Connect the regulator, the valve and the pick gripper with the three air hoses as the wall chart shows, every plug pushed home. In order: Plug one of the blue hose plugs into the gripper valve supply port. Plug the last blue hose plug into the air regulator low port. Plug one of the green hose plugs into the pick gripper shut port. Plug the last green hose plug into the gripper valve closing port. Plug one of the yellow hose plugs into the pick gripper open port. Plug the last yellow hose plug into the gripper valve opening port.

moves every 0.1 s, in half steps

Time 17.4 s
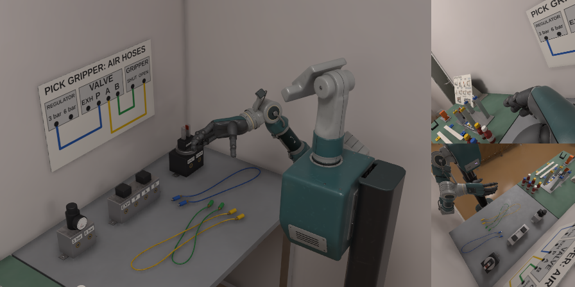C530 R497710615469538413405487529096t515488623i521606624m504606625r487607622l472604602e586761657

R500500497
Rm500498500
Ri498500500m500481499r500489501l500498501
Ri496500500m500456485r500458494l502476507
Ri495500500m502445462r502437467l506446496
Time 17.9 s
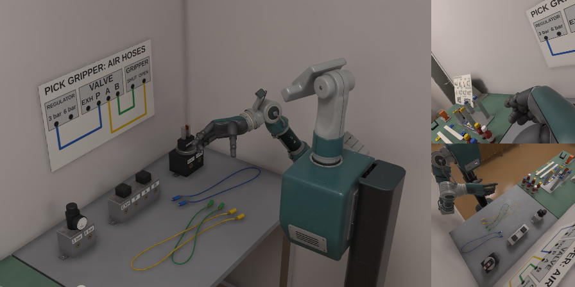C530 R497710615469538413405487529086t515488623i518605624m504573618r487578620l473590608e586761657

Rm502458456r503449447l507439468
Ri498500500m502482469r502476456l505461455
Rr501496479l501489465
Rm500499494l500501483
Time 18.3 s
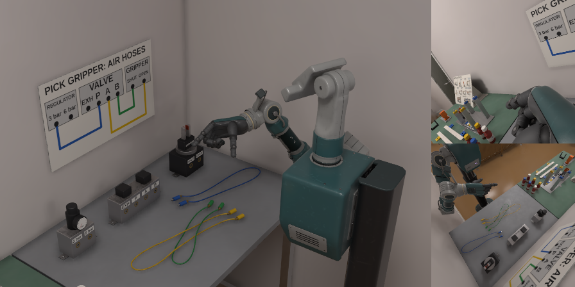C530 R497710615469538413405487529072t515488623i516605624m506544579r490539570l478539564e586762657

Rm500500495r500500498
Rr500501496l501500497 B501504499
B505513496
Rr500500498 B510526492
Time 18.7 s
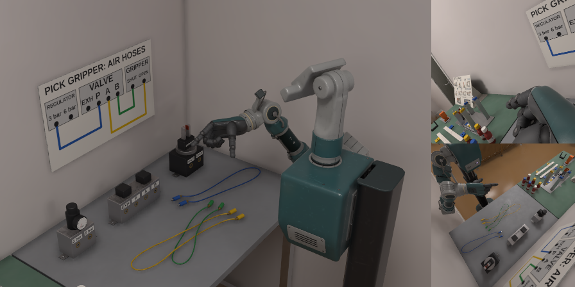C530 R496710614468538413405487529072t515488623i516605624m506544574r490540567l479539560e585761656

Rr500500499 B514539488
B518549486
B520555484
B522558482
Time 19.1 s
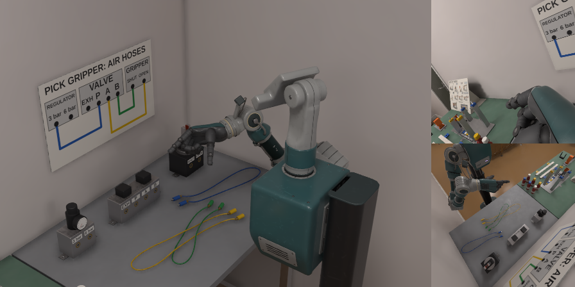C530 R478710604464538415407487533072t515488623i516605624m506544574r490540566l479539560e571761643

B522558482
B520555483
R503498498 B518548485
B515539488
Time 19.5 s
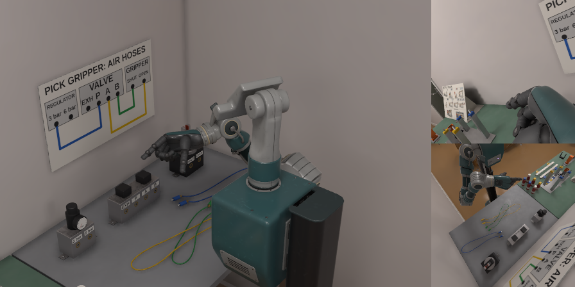C530 R461710595460538417408487538072t515488623i516605624m506544574r490540566l479539560e556761629

B510528491
B505516495
hold
hold
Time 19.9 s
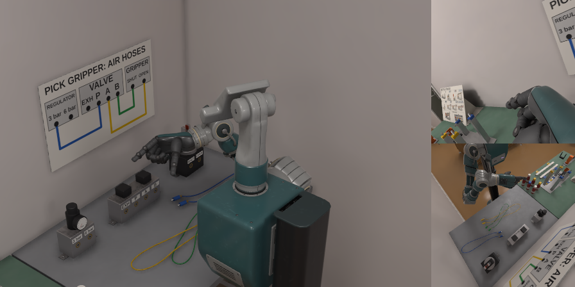C530 R457710593459538417409487539072t515488623i516605624m506544574r490540566l479539560e550761624

hold
hold
hold
hold
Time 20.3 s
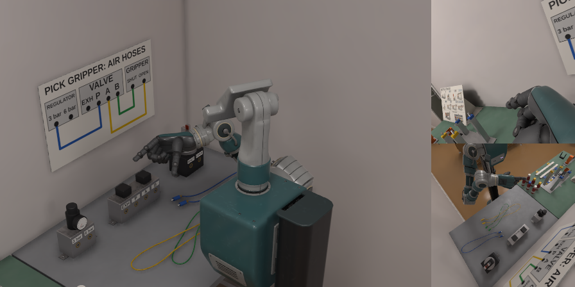C530 R457710593459538417409487539072t515488623i516605624m506544574r490540566l479539560e550761624

hold
hold
hold
hold
R504514515505502496500t500505501i500496501
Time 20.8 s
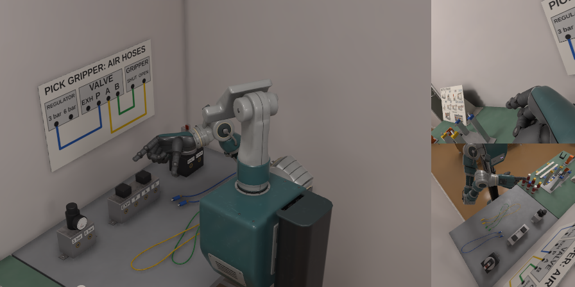C530 R457710593459538417409487539072t515488623i516605624m506544574r490540566l479539560e550761624

R510532535509506493500t500510501i500490501
R516546553511508489500t500512501i500489501
R518554562514508489500t500511499i499487496
R518558568517508486500t500511494i499488491
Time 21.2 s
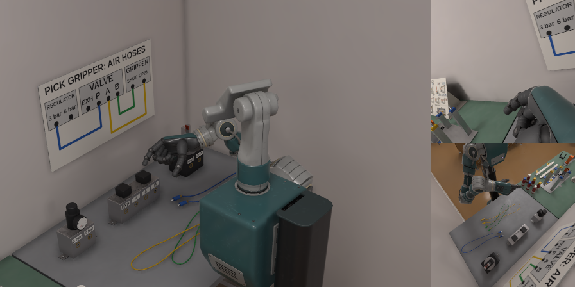C530 R460720604458547423410490543052t515500624i515592625m506544574r490540566l479539560e559760624

R517562570518510484500i500493493
R518564572516510485500t499504494i500498495
R520564574517510486500t499502497i500501500
R520562574519510485500t501501498i500500499e529494495
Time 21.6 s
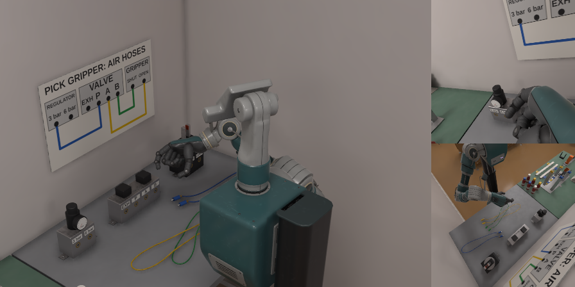C530 R464734621459561432413495548041t515509617i515585617m506544574r490540566l479539560e568758623

R518562572519512485500t500501498
R517562570517512486500
R517562570517510486500
R518562572519510488500
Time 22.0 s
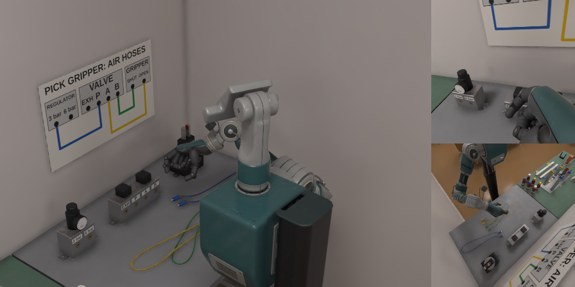C530 R469748638461573444416497555039t515510616i515584616m506544574r490540566l479539560e573757622

R518564572518510491500
R518564572518510491500
R518564572517512489500
R518564572517512489500e502504496
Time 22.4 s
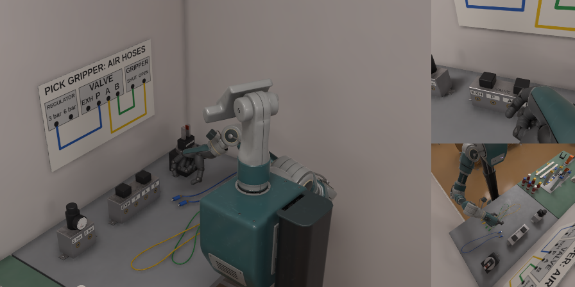C530 R473763655463582456420497561039t515510616i515584616m506544574r490540566l479539560e576756622

R518564572520510490500e498506497
R517560570518510491500e496504498
R516556566517510492500e494502499
R515548554515508493500e493504501
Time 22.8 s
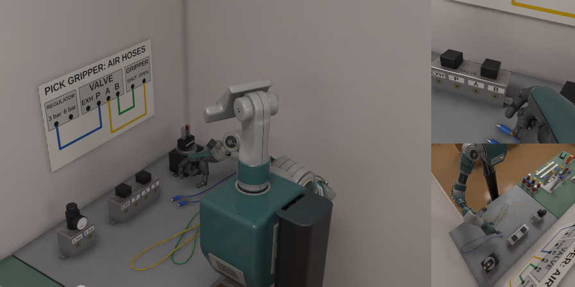C530 R477777671467589469425494565039t515510616i515584616m506544574r490540566l479539560e575757621

R511538543512508493500
R505520522
R501506504
R500498497
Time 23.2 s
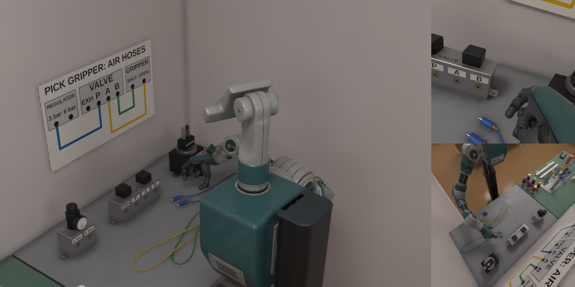C530 R479783677469592475427493568039t515510616i515584616m506544574r490540566l479539560e574757621

hold
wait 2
R499496496
R501496494
hold
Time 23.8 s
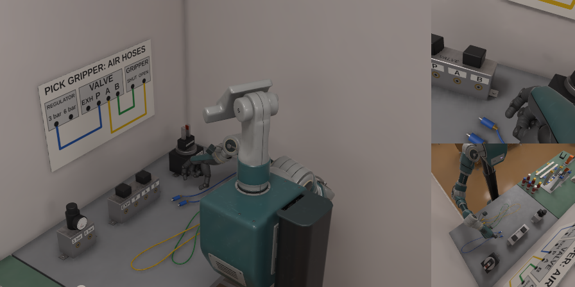C530 R479782677469592475427493568039t515510616i515584616m506544574r490540566l479539560e574757621

hold
hold
R495512491502502499500
R490524485502504499500
R487536480500506500500
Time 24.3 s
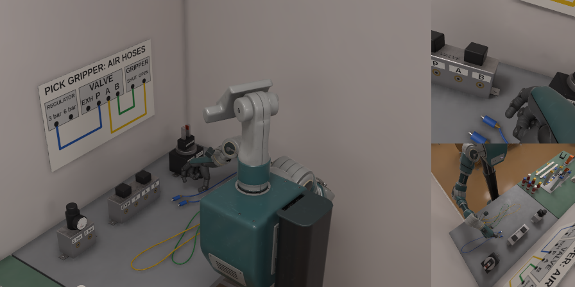C530 R478785676469592476428493569039t515510616i515584616m506544574r490540566l479539560e574758620

R484542480500508500500e499514486
R481546476500508500500e504506489
R483546478501508502500e503508490
R489542483501506502500e503504495
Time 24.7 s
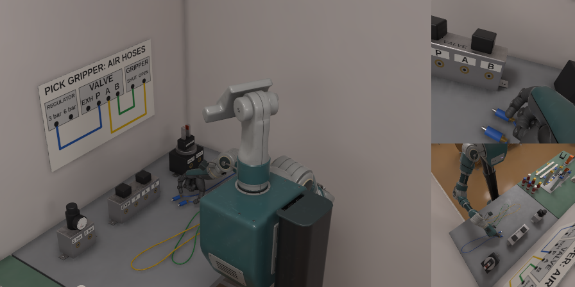C530 R474795672467592478432493573039t515510616i515584616m506544574r490540566l479539560e575761618

R493532488502504499500e507496502
R498522494e504494505
R499516496
R500510497
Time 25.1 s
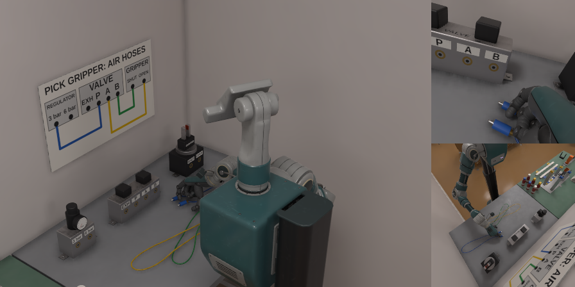C530 R473800671467592479433493574039t516510615i515584616m506544574r490540566l479539560e575760618

R500508497500500500500
Rt499499500
R499508496
Rt498502497i500497496
R501508492t499504500i500496500l500500499
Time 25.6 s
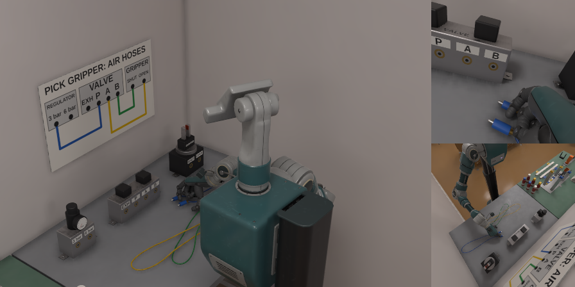C530 R473800671467592479433494574039t516510614i515583615m506544574r490540566l479539560e575760618

R503508490t499511499i501489499m500500497r500500497l500500498
R501508492t501522496i503480495l500500497
R498512494t501525493i503477491m500500497r500500497
R496510498t502525491i504478489m500500497r500500497l501501497
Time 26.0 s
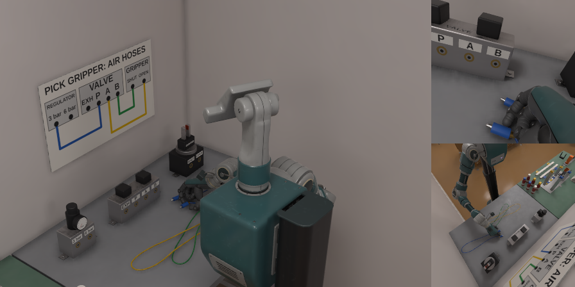C530 R473802670467592479433493574009t517529610i518564610m506544571r490540563l479539557e576761617

R496502501t502518489i504484486
R497498502t501507494i502494492m500500499r500500499l501500500
R495498504t500498497i500502498m500500502r500500502l500500502
R495498504t499490501i499510503m500499504r500501504l500500503
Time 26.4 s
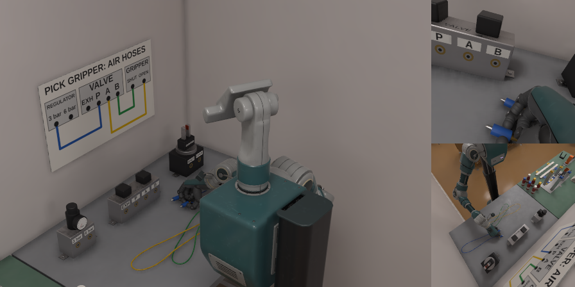C530 R472802671467592479433493574001t518535605i519560604m506544570r490540562l479540556e574761618

R495498504t499488503i498511504
Rt499490502m500500502r500500502l500500502
Rt500496500i499503500m500501502
Rl500499501
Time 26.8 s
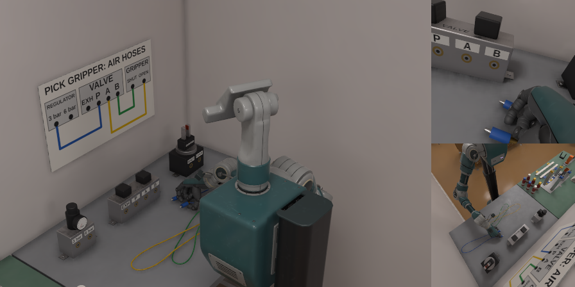C530 R472802672467592479433493574018t517524607i517570608m506543574r490540566l479540559e573761618

Rm500500501
hold
Rt500503500i500498500
R500500497500496500500t499502500
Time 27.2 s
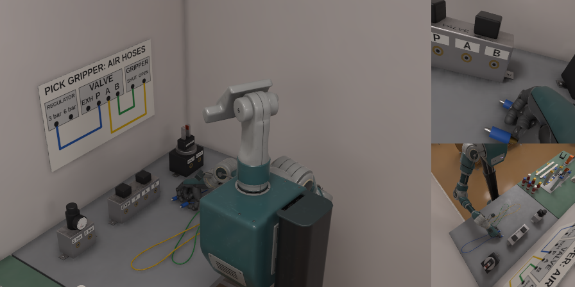C530 R472802672467592479433493574017t517524606i517570607m506543575r490540566l479539560e574761618

R502502496500492500500t500505499i501496499m500500497r500500498l500500498e504486512
Rt500503500i500496500m500501500r500500501l501500500e506486511
Rt500503500i500496500m500500501r500500501
R500502497i500497501l500500501
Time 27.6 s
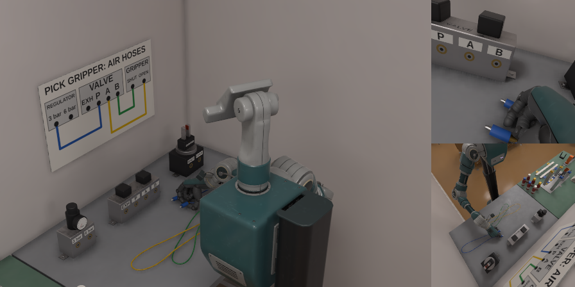C530 R472803671468592478431493572011t518528606i517565607m506544574r490540566l479539559e574759620

Rt499500500i500499500
Rt500502499i501496498m500500499r500500499l500500499
Rt500507498i501492497m500500497r500500497l500500497
Rt501510497i502489496l501500497
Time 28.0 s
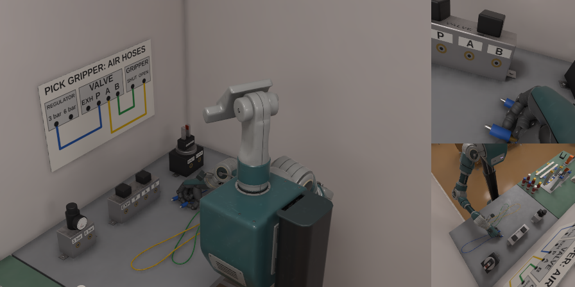C530 R472803671468592478431493572003t518533604i518559606m506543572r490540564l479539558e574759620

Rt500507498i501493498m500500497r500500497
Rm500500497r500500497l501501497
R500496497t500503499i500497499m500500497
R499486496t500505499i501495499m500500497r500500497
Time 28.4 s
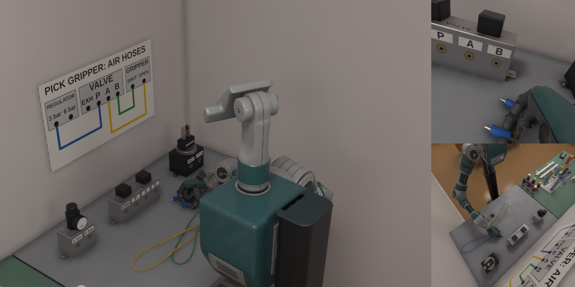C530 R472803671468592478431493572001t518535605i518559606m506543569r491540561l479540554e574759620

R496474495500504500500i501494498m500500497r500500497l500500498
R492466493496510498500t500506498i501493498m500500497l500500498
R489464489493516498500t501507497i501493497m500500497r500501497l500500498
R482468484489524496500
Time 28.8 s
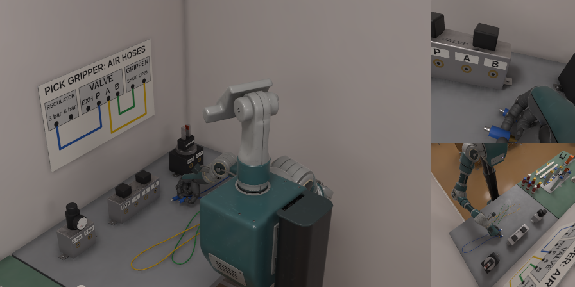C530 R470796670467592477437497578001t517535605i518558607m506543565r491540558l479540552e574758621

R480474480488530494500t501508497i501492496m500501498l500501499
R477478480488532494500r499501499
R477478480488532494500t501509496i502491496e462520494
R480478480487532493500i502491495m500501499r499501499l500501499e458520495
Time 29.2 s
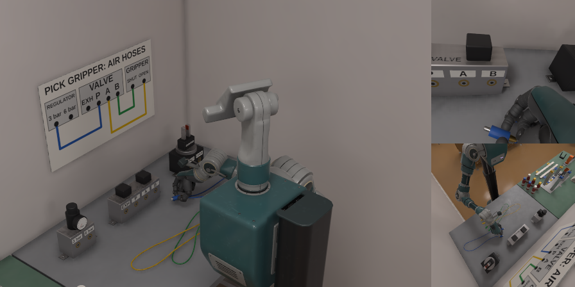C530 R465791666465591476458507590001t517535606i519558608m506544564r490541557l479541551e568762620

R480476480487532493500t501510496i502490495r500502499
R477476480488532494500t501510495
R477478480488532494500i502490494
R478482479488534494500
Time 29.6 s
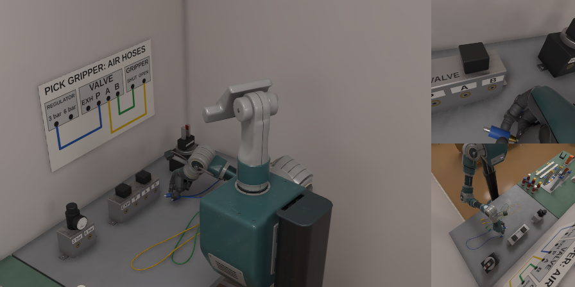C530 R460786663463590476481518597002t517535606i520558608m506545563r490543556l478542551e558765620

R478488479491534495500t502511495e457506503
R479498476495534497500i501489494e467500506
R480504475498536497500e472496507
R480510475499536498500t501507496i499492495e474496505
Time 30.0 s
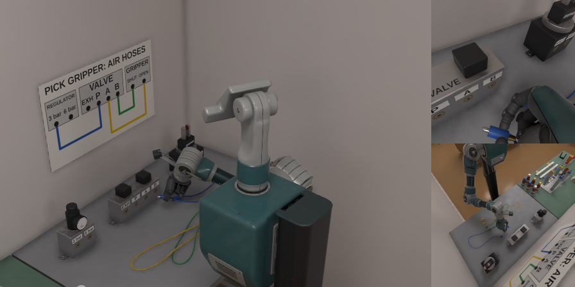C530 R455786658460590483508522597002t518535606i521558608m506545563r490543556l478542551e551765621

R479516473502534499500t501504498i498495497e474496505
R479518473502534499500i499495497e476486514
R479518473502536499500e475474527
R480518475502536499500t501505498e471468531
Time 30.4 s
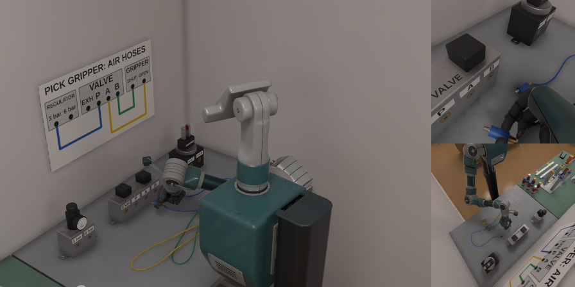C530 R451791654457590495533521592002t518534606i518558608m506545563r490543556l478542551e545762624

R480518475503536500500e463472524
R481516476503534500500e458480515
R481514479502530499500t501506497e457488506
R482510486502522499500i501494497e461490502
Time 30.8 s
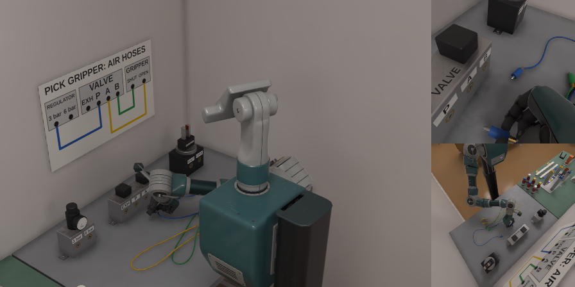C530 R446794650458590507554519582002t518534606i518558608m506545563r490543556l478542551e536758627

R484506492500514500500e471490502
R489502499e482490506
R491500502500502500500e489488509
Rt501507497i501494496
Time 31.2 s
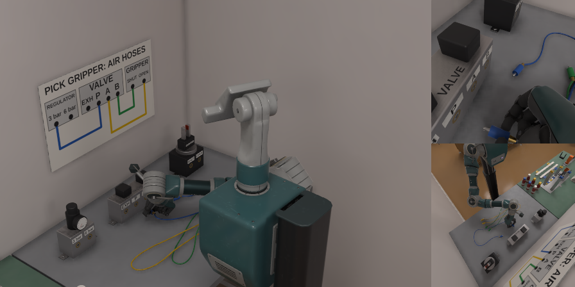C530 R444795651458590510558519579002t518534606i518558608m506545563r490543556l478542551e532756628

Ri501493496
R500498497
hold
R497498500
R487496506e491488507
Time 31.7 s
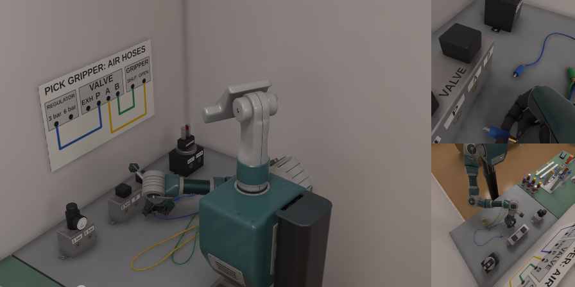C530 R443795651458590509558519579002t518534606i518558608m506545563r490543556l478542551e532755629

R477496513e481474515
R472496517501498502500e478470517
R474496515e480470516
R481496512e483476511
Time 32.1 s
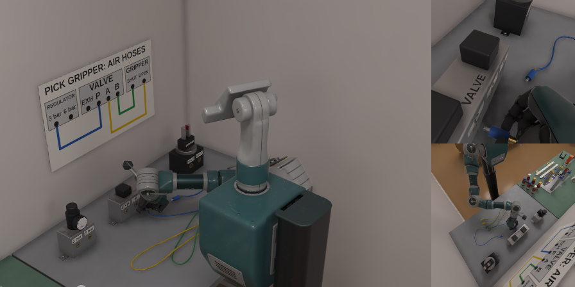C530 R438794655457590509557519580002t518534606i518558608m506545563r490543556l478542551e527750632

R486496508e485482507
R488498504500504500500e485486504
R490496503500506500500e482488504
R493496501500504500500t501508497e488492501
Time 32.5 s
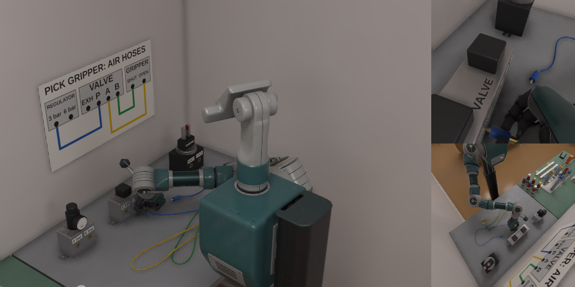C530 R436794656458590510559519578002t518534606i518558608m506545563r490543556l478542551e524746633

Rt502509496i502491495
Rt502510495i502490494
Rt502511495
hold
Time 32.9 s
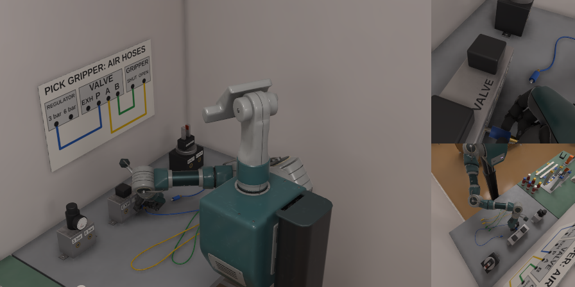C530 R436794656458590510559519578002t517535606i518558608m506545563r490543556l478542551e524746633

hold
R491498502501504502500t503517490i504484489m500500501r500500501l500500501
R487498506500508500500t505526483i506477482e480490500
R483496508500510500500t505526482i506476481e474484503
R482496509501510502500t505527482i506475480m500500499r500500499e476484501
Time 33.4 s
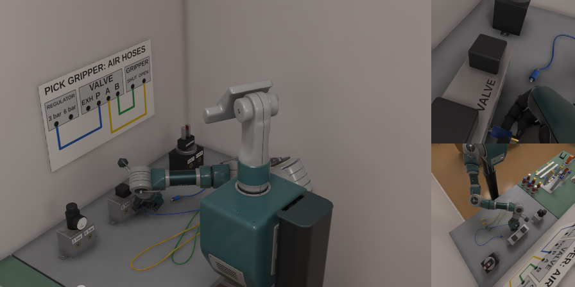C530 R435794657459590512563519575001t516536605i518558608m506545564r490543557l478542551e521744633

R483496511501508502500e478484502
R483494511501506502500i506475481l500500499e480484500
R486496508500504500500
R489496506
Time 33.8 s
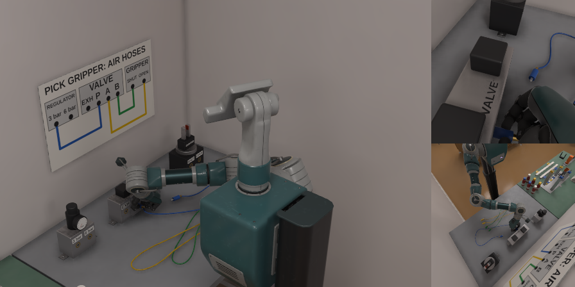C530 R433794658459590515566519572000t514536605i518558608m506545563r490543556l478542551e518742633

hold
hold
R498496501501488502500e513488513
R505496496501478502500e529478523
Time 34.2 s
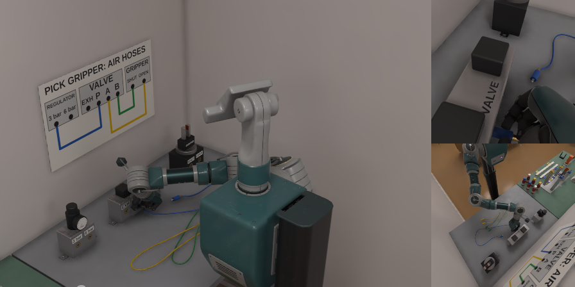C530 R433794658458590513562519576000t515536606i518558608m506545563r490543556l478542551e519741634

R508498494500482500500
R507498492499490498500
Rt505524483i506476482
R503496495500498500500t503520486i505479485
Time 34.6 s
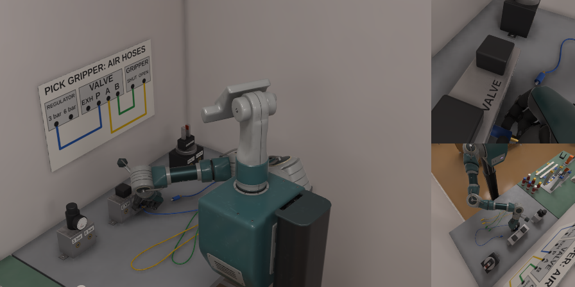C530 R434794657458590509557519580000t517536606i518558608m506545563r490543556l478542551e522739637

Rt503522485i505478484
Rt504524482i506476481
Rt504525481i506475480
hold
hold
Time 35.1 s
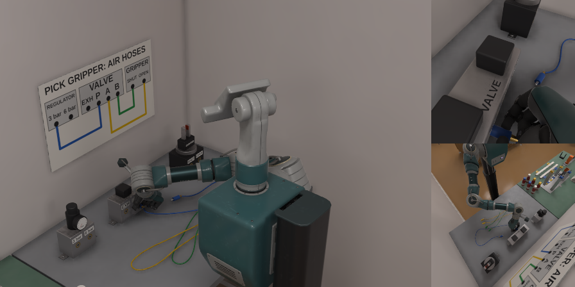C530 R434794657458590509557519580000t517536606i518558608m506545563r490543556l478542551e523739637

R500498497
hold
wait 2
R500498497
hold
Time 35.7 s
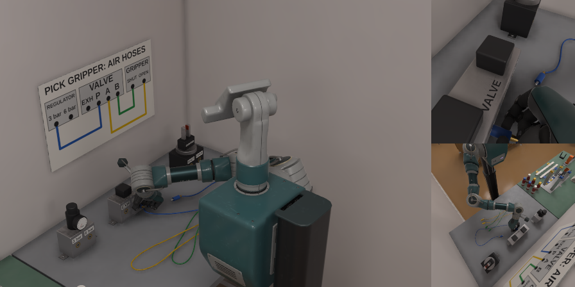C530 R434794657458590509557519580000t517536606i518558608m506545563r490543556l478542551e523739637

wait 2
Rt502519488i504480487
Rt500506497i501493497
Rt500499500i500501500
Rt500498500
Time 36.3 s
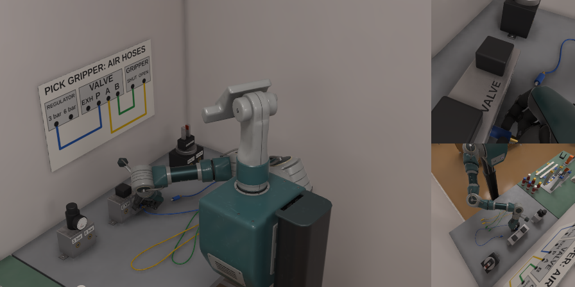C530 R434794657458590509557519580002t517535606i518559609m506545563r490543556l478542551e523739637

Rt501498500i500502500
Rt501498500i500502500
R500500497t500495501i499505499m500499502r500499502l500499501
Rt500496500i499505499m500499506r500499504l501499504
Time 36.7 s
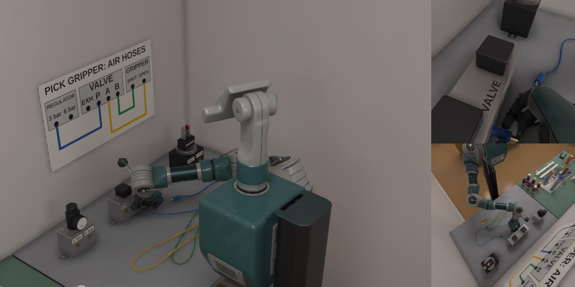C530 R434794657457590509557519580008t517531607i518563608m506544564r490542557l478541551e523739637

Ri500503499l501498506
Ri500500499m500500506r500499506l500500504
Ri500499500m500500506l500500502
Rr499500503l500500502
